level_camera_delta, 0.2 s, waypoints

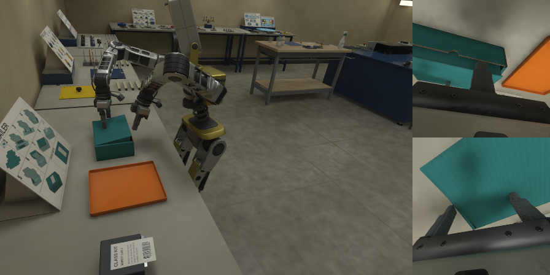R -443 607 1141, 0 100 1, 16 1 -99, 105. L -285 591 1066, -31 94 -15, 42 0 -91, 0. Base. Camera 708, 4 50 86, 100 -9 0

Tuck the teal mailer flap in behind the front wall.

R497506500507496501499 L476498482500500500501 B500500500
